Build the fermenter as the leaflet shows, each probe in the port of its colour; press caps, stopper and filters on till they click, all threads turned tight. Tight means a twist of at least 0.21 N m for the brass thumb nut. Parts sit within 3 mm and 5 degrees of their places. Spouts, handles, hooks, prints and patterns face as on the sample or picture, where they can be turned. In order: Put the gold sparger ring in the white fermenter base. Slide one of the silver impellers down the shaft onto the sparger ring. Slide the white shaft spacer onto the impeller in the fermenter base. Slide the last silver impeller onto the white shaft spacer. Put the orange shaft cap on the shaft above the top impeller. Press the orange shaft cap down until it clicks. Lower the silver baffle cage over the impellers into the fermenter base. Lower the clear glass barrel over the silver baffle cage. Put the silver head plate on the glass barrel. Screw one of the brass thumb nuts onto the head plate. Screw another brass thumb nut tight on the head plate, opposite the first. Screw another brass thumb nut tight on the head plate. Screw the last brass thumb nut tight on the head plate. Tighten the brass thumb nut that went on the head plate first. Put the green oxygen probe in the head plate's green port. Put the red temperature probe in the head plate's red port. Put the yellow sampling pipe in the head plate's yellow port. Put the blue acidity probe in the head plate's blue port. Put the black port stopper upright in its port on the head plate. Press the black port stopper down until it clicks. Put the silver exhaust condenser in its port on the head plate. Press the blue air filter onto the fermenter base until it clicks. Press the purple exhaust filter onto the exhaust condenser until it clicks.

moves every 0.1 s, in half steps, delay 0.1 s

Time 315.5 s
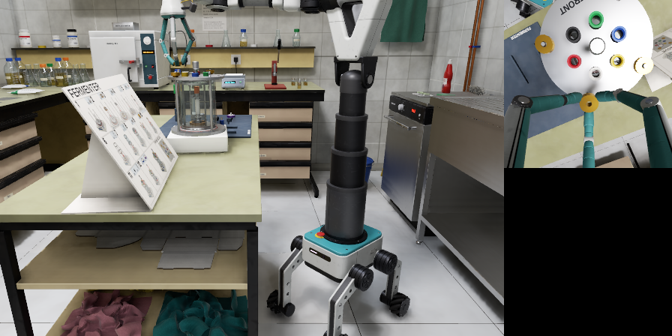C518 R441509589504600500417503444021t500484698i515510699m485510699e473447670

hold
hold
R504496501
R506496503
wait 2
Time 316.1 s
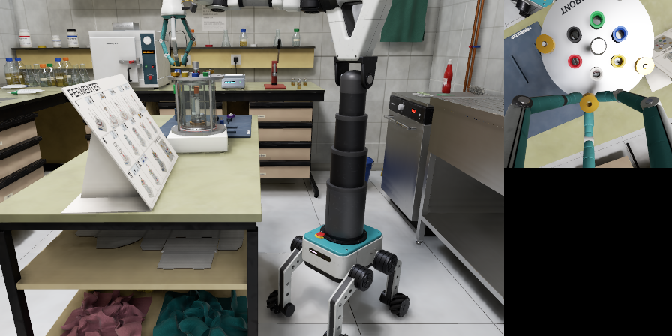C518 R441509589503600500417503444021t500484698i515510699m485510699e473447670

hold
hold
R504500499499490501500
R504502499500480503500
R506508500500470506500
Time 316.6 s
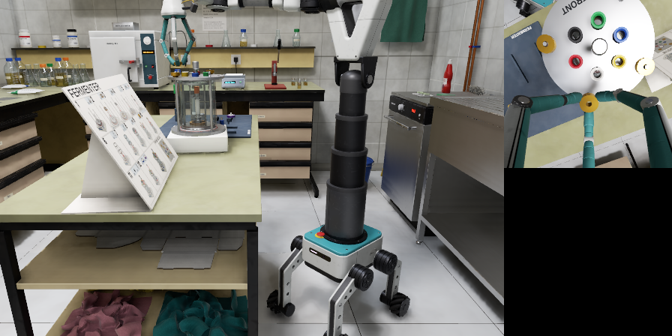C518 R441509589503600500418502442021t500484698i515510699m485510699e473447670

R504512501500466506500
R504516501500472506500
R504520501i477490491m521487491
R503522500
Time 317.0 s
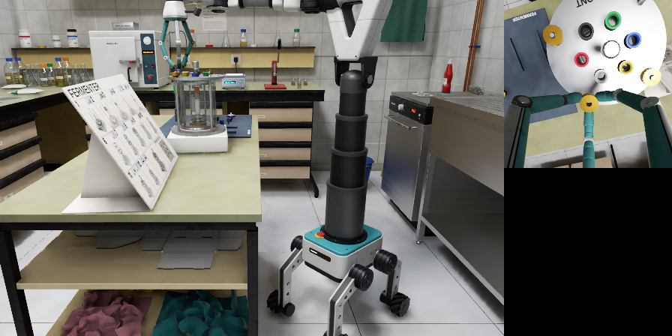C518 R441511589500600500429500429021t500484698i515510699m485510699e474448671

R503522500
R504514499
hold
Ri478489491m523489491
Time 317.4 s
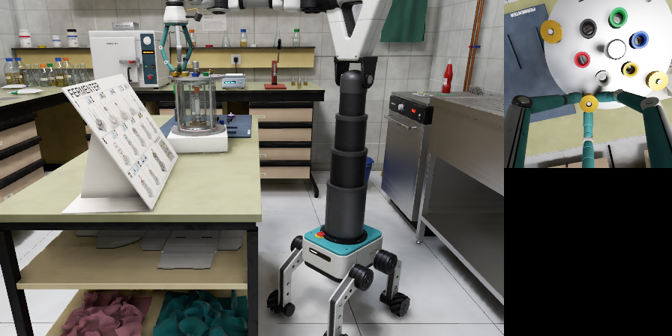C518 R441515589500600500430500428021t500484698i515511699m485509699e474449672

Rm522489491
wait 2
R504498499500510500500
R504498499500524500500e500496503
R504498499500550500500
R504496499500576500500
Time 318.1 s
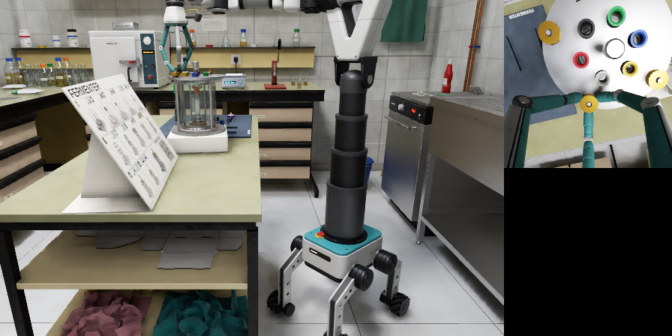C518 R441515589500600500427500432021t500484698i515510698m485510699e474449672

R503496497500604500500
R503496497500626500500
R503498497500640500500
R503498497500646500500e500500503
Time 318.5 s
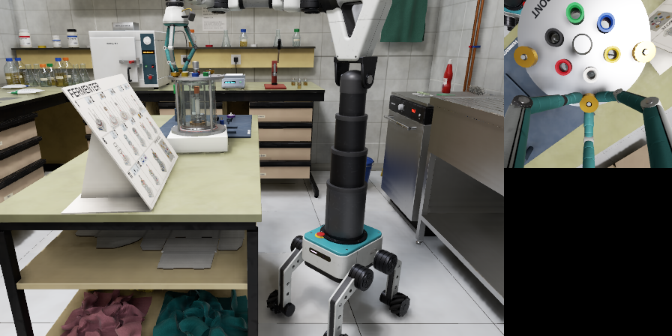C518 R441515589500600500403500475021t500484698i515510699m485510699e474449671

R503498497500646500500
R503496497500648500500
R503498497500648500500
R501498499500648500500
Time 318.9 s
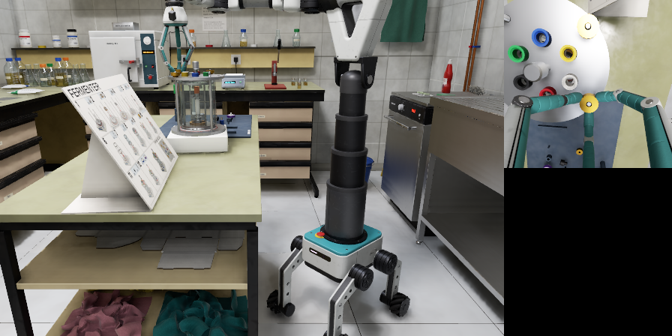C518 R441515589501600500415500553021t500485698i515510699m485510699e473449671

R501498499501648501500
R501498499501648501500e500498503
R501498499501648501500
R500498500500648500500
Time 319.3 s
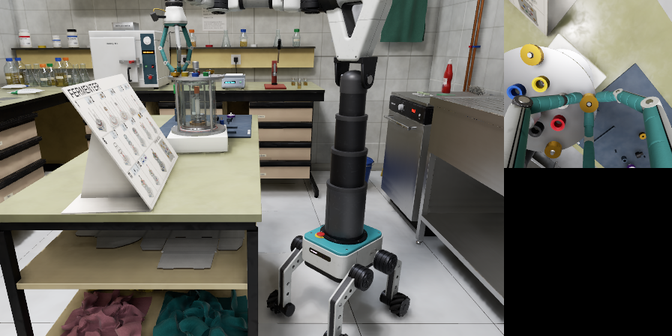C518 R441515589501600500482500598021t500485698i515510699m485510699e473449671

R500498500499648501500
R501498501500648500500
R501498501500648500500
R501498501500648500500e500496506
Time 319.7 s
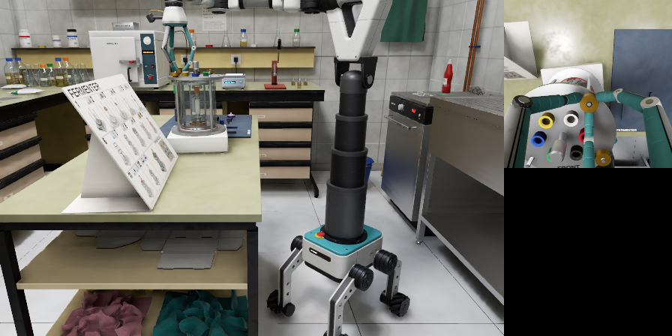C518 R440515589500600500560500580021t500485698i515510699m485510699e473449671

R503498503500648500500
R503496503501648501500
R504498501500648500500
R504498501500648500500
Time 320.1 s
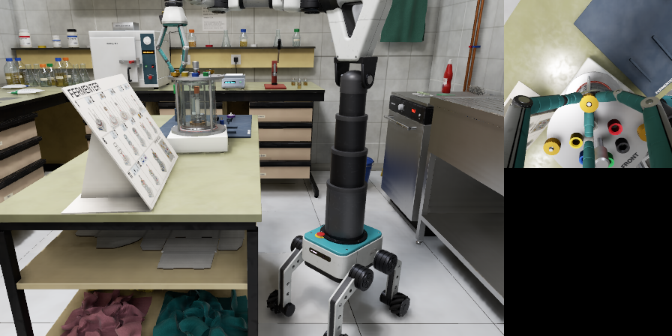C518 R440515589500600499599500510021t500485698i515510699m485510699e474448672

R504498501500646500500
R504498501500646500500t500511497i480492493m519490493
R506498500500646500500t500508498i484494494m516491494e499496501
R506498500500646500500
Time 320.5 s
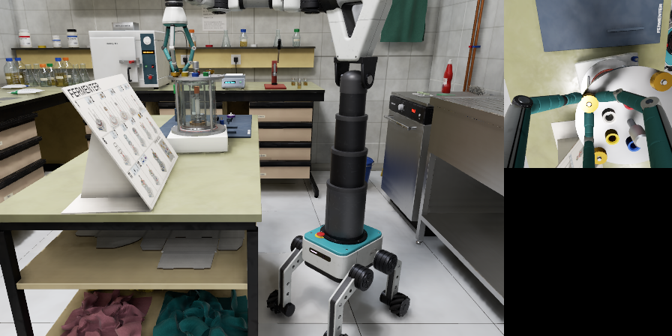C518 R440515589500600500575500434021t500484698i515510699m485510699e474449672

R506498500500634500500
R506498500500616500500
R506498500500586500500
R506498500500560500500
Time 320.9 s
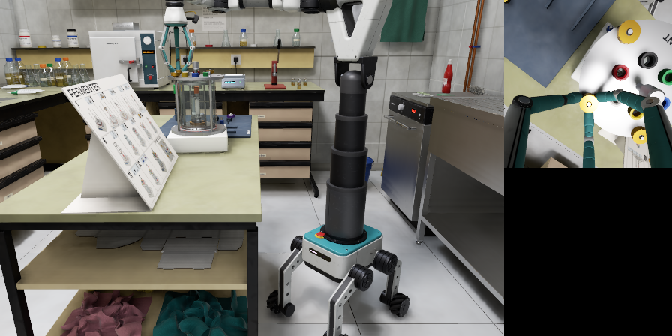C518 R441515589500600500509500400022t500484698i515510698m485510699e474448672

hold
R503498500500516500500
hold
Rt500510497i483494494m517491494
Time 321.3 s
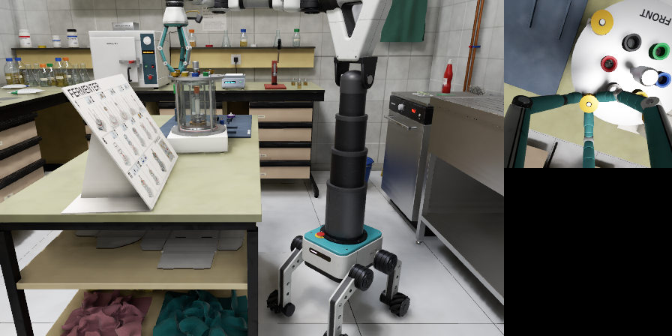C518 R441515589500600500483500401022t500484698i515510698m485510699e474449672

Ri482493494
hold
Rt500505498i491497497m509495497
Rt500499500i500500501m500499500
Ri501501500m499500500
Rt500498500i501501500m499501500
Rt500498500i501501499m498501500
Rt500497500i502501500m498501500
Ri502501500m498501500
Rt500497500m498501500
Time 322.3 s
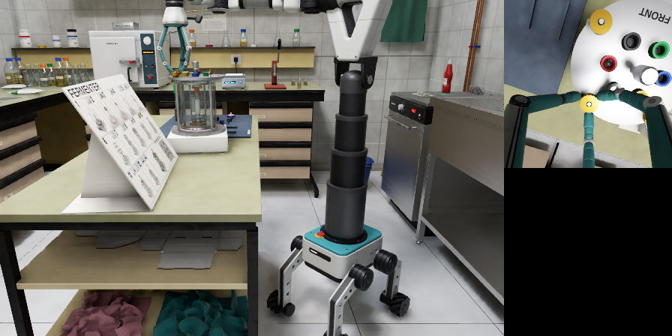C518 R441515589500600500482500402029t500480698i518512699m482512699e474449672

R504496499500494500500
R504496499500484500500
R504496499500464500500
R506498500500438500500i502500500
R506498500500410500500
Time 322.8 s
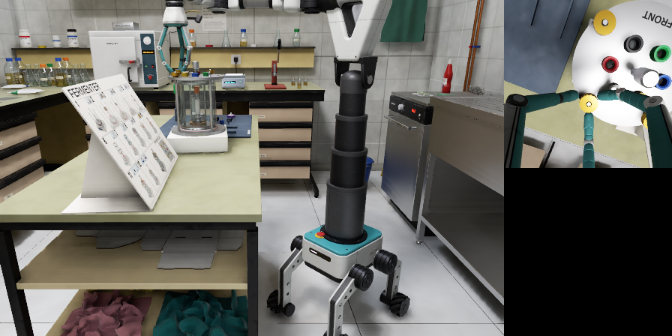C518 R441515589500600500489500401032t500478698i519512699m481513699e474449672

R503498500500384500500m499500500
R503496500500366500500t500499501i501500501
R501496499500358500500t500498501e500496503
R503496500500354500500
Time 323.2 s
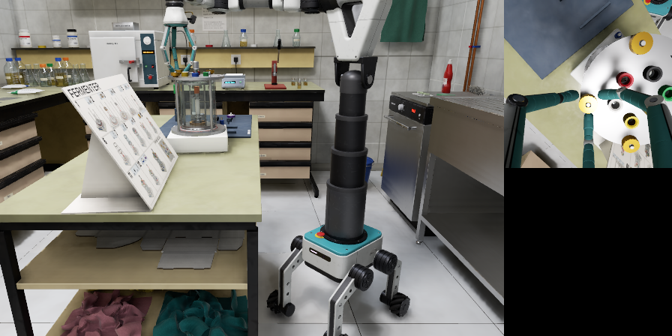C518 R441515589500600500545500411034t500477699i520512699m480513699e474449672

R503496500500354500500m499500500
R504498499499352501500
R504498499499352501500
R504498499499352501500
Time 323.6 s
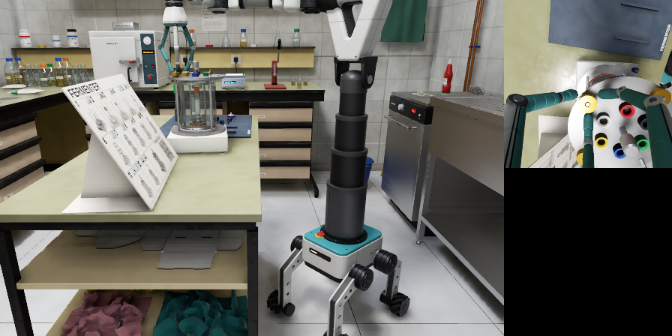C518 R441515589500600500596499472036t500476699i521512700m479513699e474449672

R503496500500352500500
R504498499501352501500e500496503
R504498499501352501500m499502501
R503498500500352500500
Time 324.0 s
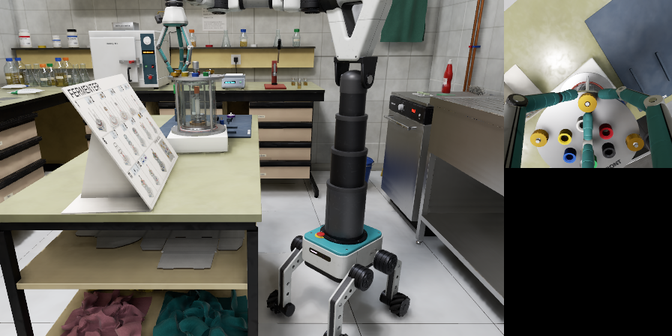C518 R441515589501600500586500551035t500476699i521512700m479512699e474449672

R503496500500352500500
R503498500500352500500m500499500
R503498500500352500500
R504496499500352500500
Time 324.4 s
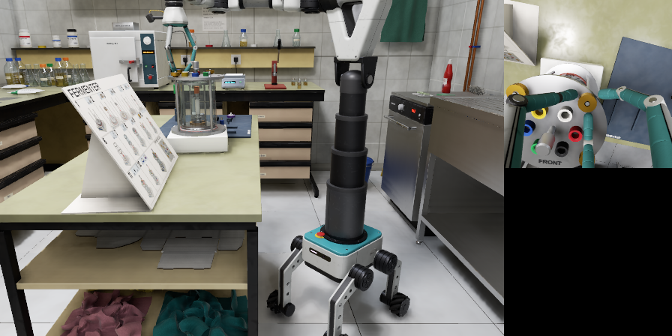C518 R441515589500600500520500598036t500476699i521512700m479513700e474449671

R503496500500354500500
R503496500500354500500e500496503
R503498500500352500500
R503498500500352500500
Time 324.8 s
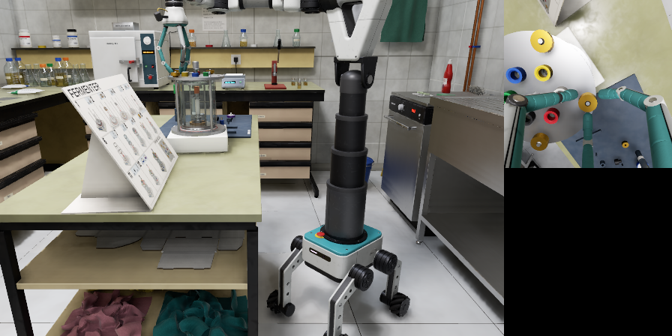C518 R441515589500600500442500582036t500476699i521512700m479512700e474449671

R504498499500352500500
R503498500500352500500
R503496500500354500500
R503496500500362500500
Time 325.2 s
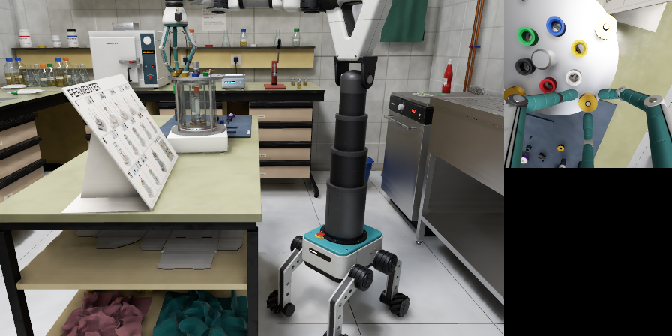C518 R441516589500600500401500513036t500476699i521512700m479512700e474449671

R504496499500376500500
R504498499500398500500e500498503
R504498499500426500500
R503498500500454500500t500505500i495497500m504498500
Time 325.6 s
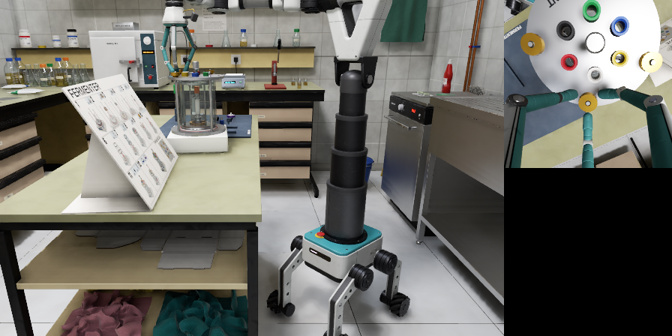C518 R441515589500600500417500444036t500476699i521512700m479512700e474449671

hold
Rt500505500m504498500
R503496500500498500500t500505500i496498500m504498500
Rt500502499i497498499m503499499
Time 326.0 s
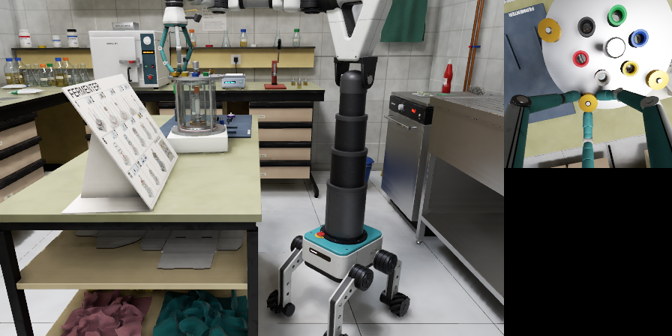C518 R440515589500600500430500429027t500480699i517510700m482510699e474449672

Rt500506498i491495497m508496497
Rt500508497i488493495m510494496
Rt500510497i486492495m511493496
R504496499500506500500t500512496i484491494m513492495
R504496499500516500500
R503496500500536500500
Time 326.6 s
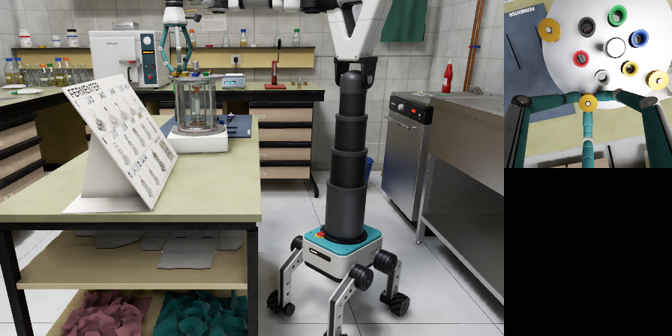C518 R440515589500600500430500429022t500482699i515509699m485508699e474449672

R503496500500562500500t500511497
R503496500500590500500
R503496500500616500500
R503496500500634500500
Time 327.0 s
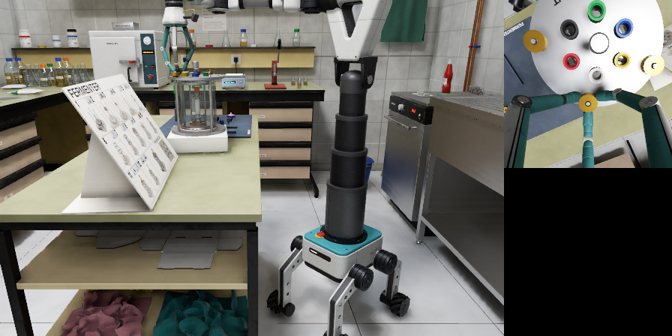C518 R441515589500600500413500452022t500483699i516509699m485509699e474449671

R504496499501642501500e500496503
R504496499501646501500
R504496499501648501500
R503496500500648500500
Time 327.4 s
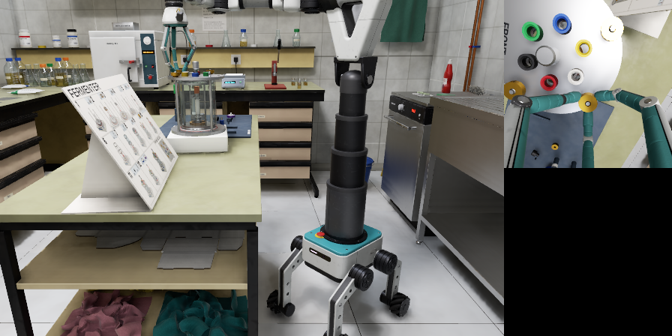C518 R441516589500600500403500525022t500482699i515509699m485509699e474449671

R503496500500648500500
R503496500500648500500
R503496500500648500500e500500503
R503498500500648500500
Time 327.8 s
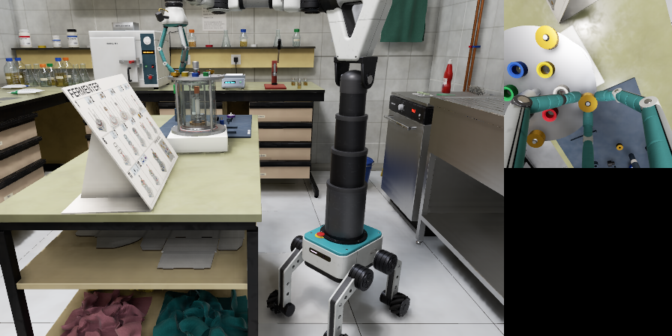C518 R441516589501600500453500588022t500482699i515509699m485509699e474449671

R503496500500648500500
R503496500501648501500
R503496500501648501500
R503498500501648501500e500498503
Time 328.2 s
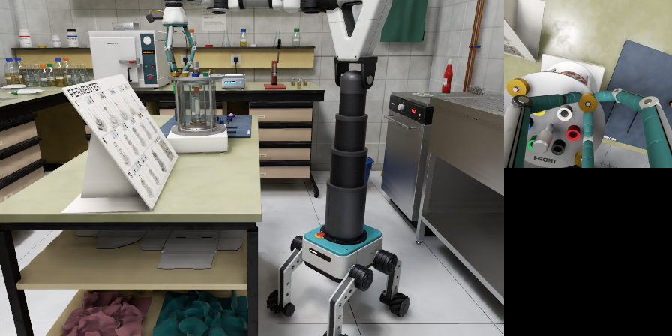C518 R441516589501600500533500594022t500482699i515509699m485509699e474449672

R503498500500648500500i485491494
R503496500500648500500
R503496500500648500500
R503496500500648500500
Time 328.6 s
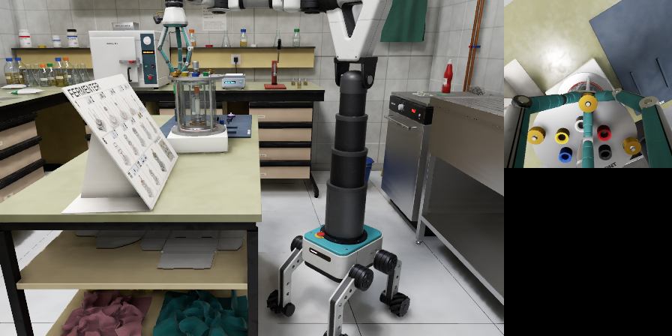C518 R441516589500600500592500540022t500483699i515509699m485509699e474449672

R503496500501648501500
R503496500500648500500e500496503
R503498500500648500500
R503496500500648500500
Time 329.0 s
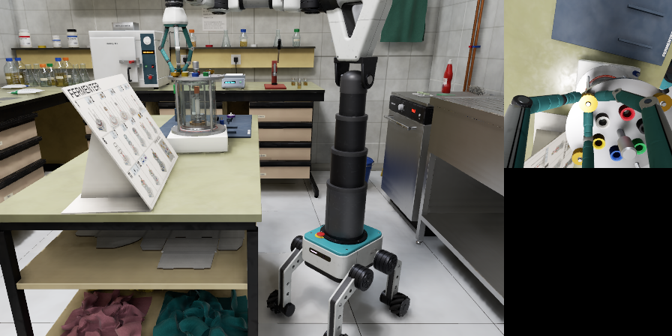C518 R441516589500600500592500460022t500483699i515509699m485509699e474449672

R503498500500646500500
R503498500500638500500
R503496500500624500500
R503496500500602500500i484491494m512491496
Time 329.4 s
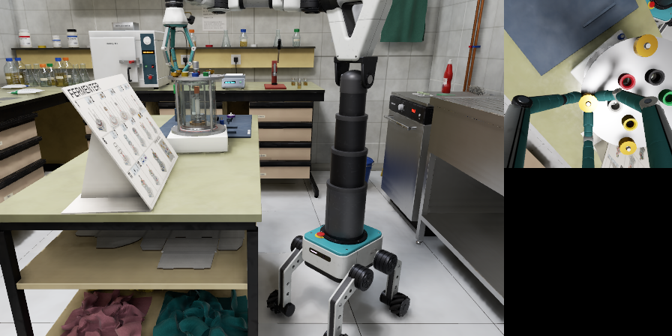C518 R440516589500600500534500406022t500483699i516509699m485509698e474449672

R503496500500574500500
R504496499500546500500
hold
hold
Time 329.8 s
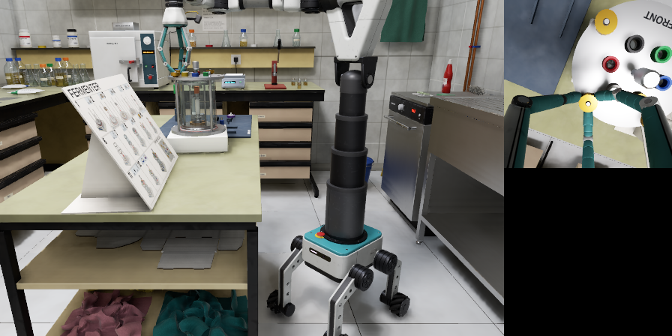C518 R440516589500600500486500401022t500483699i516509699m485509699e474449672

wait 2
Rt500508498i488493496m509494497
Rt500503499i496498499m503498499
Rt500499500i501500500m499500500
R503498500t500499500i501501500m499501500
Rt500498500i502501500m498501500
Rt500498500i502501500m498501500
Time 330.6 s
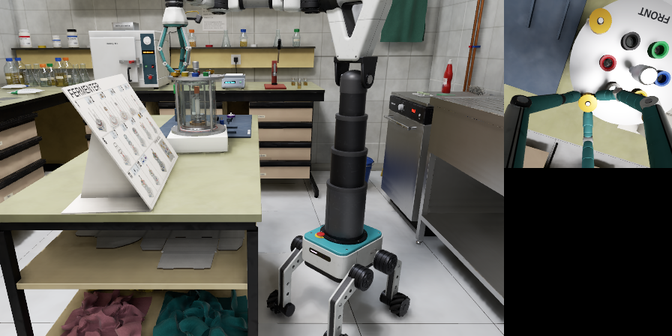C518 R440516589500600500483500402026t500480699i517510700m483510699e474449672

Rt500496500i503502500m497502500
Rt500497500m497502500
Ri503502500
hold
Ri503502500
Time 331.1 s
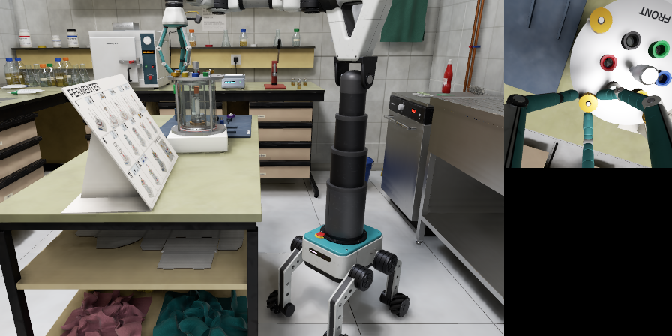C518 R440516589500600500483500402033t500477699i519510699m480512699e474449672

R504496499500490500500i504502500
R504496499500476500500
R504496499500450500500i504503501e500494503
R506496500500426500500i505503501
R504496499500396500500
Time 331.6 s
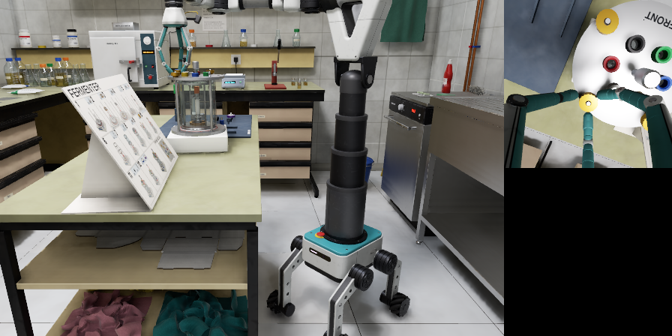C518 R440516589500600500494500400033t500477699i520511698m480512699e474449671

R504496499500376500500i503502501
R503498500500362500500i499499500
R503498500499356501500t500499500i498499500m499500500
R503498500499352501500
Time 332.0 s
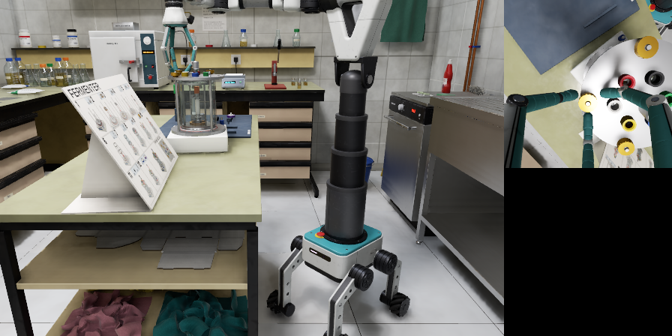C518 R440516589500600500554500416036t500477699i524514700m480512699e474449671

R503496500499352501500e500498503
R503496500501352501500
R503496500501352501500
R504498499500352500500
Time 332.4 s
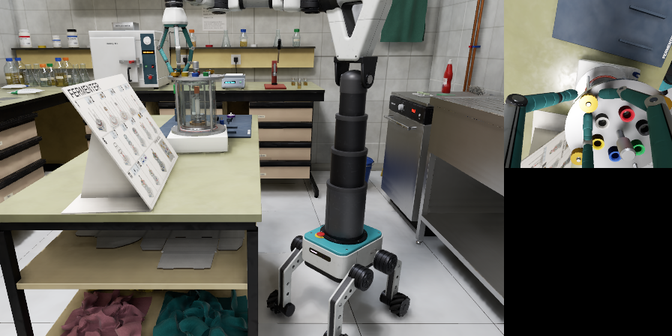C518 R440516589500600500598500482036t500476699i522513699m479512699e474449672

R504498499500352500500
R506498500500352500500m499504501
R506496500500352500500
R504496501500352500500e500498503
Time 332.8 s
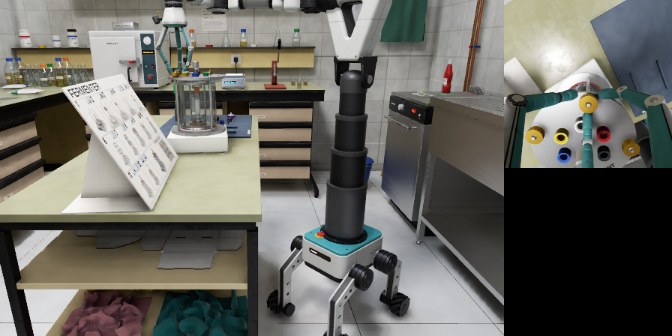C518 R440516589500600500580500560036t500476699i522513699m479511699e474449671

R503498500500352500500
R503498500500352500500
R504496499499354501500
R503496500500354500500
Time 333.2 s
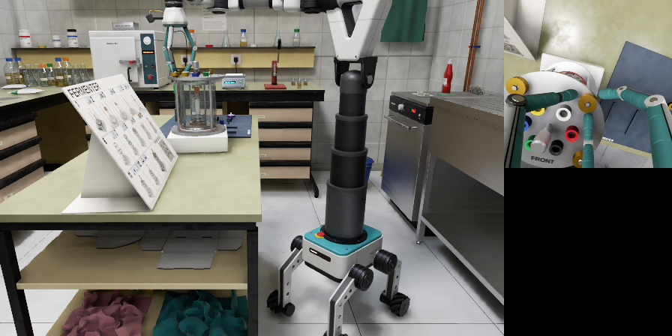C518 R440516589500600500510500600036t500476699i522513699m479513700e474449671

R503496500500352500500
R503498500500352500500e500498503
R503498500500352500500
R506498500500352500500
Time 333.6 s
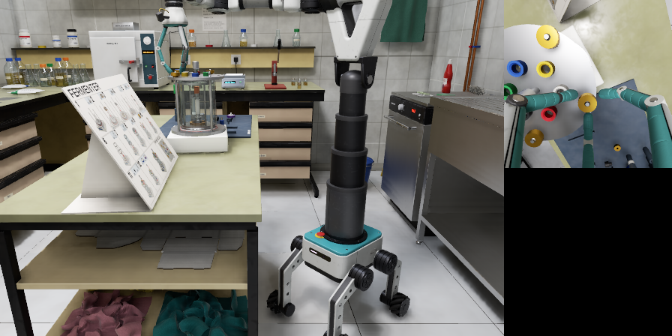C518 R440516589500600500434500575036t500477699i522513699m479513700e473449671

R506496500500352500500t500498501
R504498499500352500500
R503498500500356500500
R503498500500368500500e500498503
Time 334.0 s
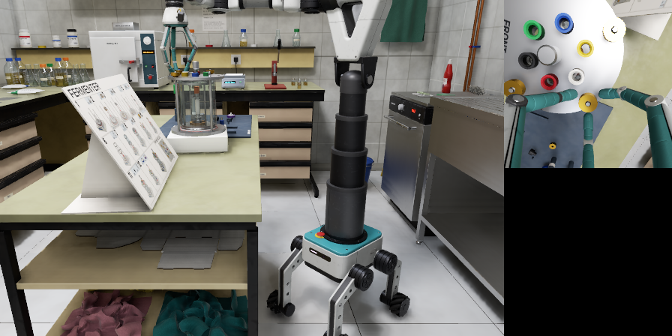C518 R441516589500600500400500502037t500475700i522513699m479513700e474449671

R503496500500386500500
R503496500500414500500
R503496500500440500500t500503500i498499500m502498500
R503498500500466500500t500506500i496497500m504497500
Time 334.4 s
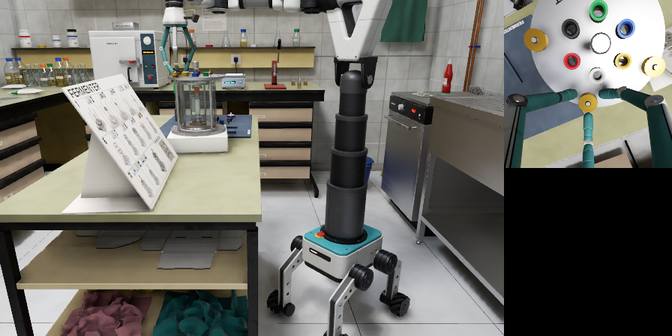C518 R440516589500600500420500439037t500475700i522513699m479513700e474449672

Rm504497500
Rt500506500i496498500m504497500
Ri496498500m504498500
Rt500503499i497498499m503498499
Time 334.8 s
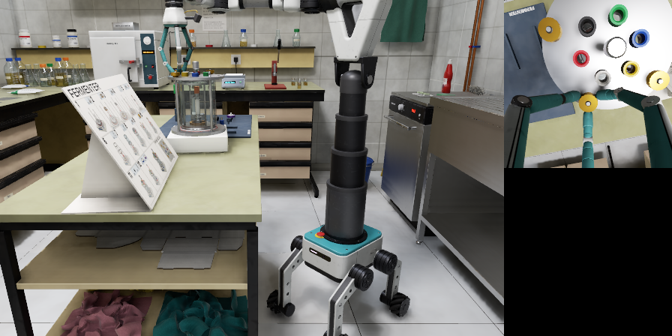C518 R440516589500600500430500428026t500481700i518510699m483510700e474449672

Rt500510497i489493496m511494496
Rt500516494i481489492m519489492
R504496499500502500500t500518493i478488491m521488491
R504496499500512500500
R503496497500524500500m520487491
R503496497500550500500
